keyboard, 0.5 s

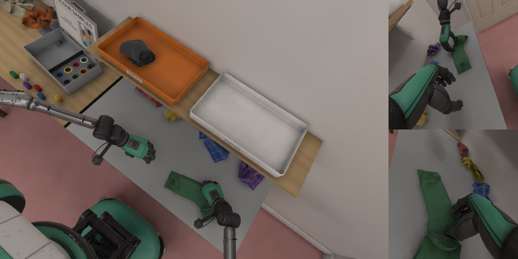R 156 946 101, 0 100 3, -33 -3 94, 28, tips 15 25 124, 21 68 125, 4 69 125, -12 69 122, -28 71 109. L -125 836 228, 0 100 -1, -96 0 27, 49, tips 15 -15 124, 21 -79 126, 4 -79 126, -13 -80 122, -27 -82 109. Base. Camera 978, 10 91 40, 99 -11 0

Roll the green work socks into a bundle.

R> r10 w1 i1 j1 z12 thumb 0 -7 0 index 0 7 0 middle 0 7 0 ring 0 8 -1 little 0 7 0
